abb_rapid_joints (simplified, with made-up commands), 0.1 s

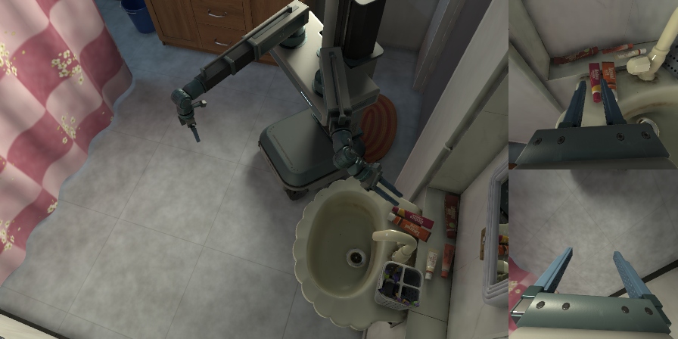R joints -17 107 126 0 -90 17, 656 15 776, 0 0 -100, 0 100 0, 80. L joints 65 17 17 -61 -60 -102, 124 747 913, -47 78 -42, 84 54 5, 27. Torso joints 525. Camera 730 1075 2167, -15 -47 -87, -90 43 -8
T_ROB_R: MoveAbsJ [-16.9,107.1,125.6,-0.1,-90.1,16.9], v10, fine, tool0;
T_ROB_R: g_MoveTo 80.0;
T_ROB_L: MoveAbsJ [64.7,16.6,16.6,-60.9,-60.0,-102.2], v10, fine, tool0;
T_ROB_L: g_MoveTo 27.1;
Set_torso [525.2];

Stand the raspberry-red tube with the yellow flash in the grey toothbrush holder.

Set_torso [520.0];
